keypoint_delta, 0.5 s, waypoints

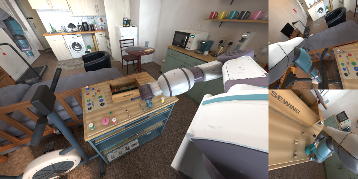R 133 574 506, 32 95 -3, 9 0 100, 24, tips 21 28 153, 22 89 154, 9 55 92. L -490 128 430, 0 100 0, 73 0 -68, 119, tips 22 14 152, 30 -130 154, 6 -130 154. Camera 620, 0 64 77, 100 0 0

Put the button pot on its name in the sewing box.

R491436511504500519500500488t501511498i502488498m500499492
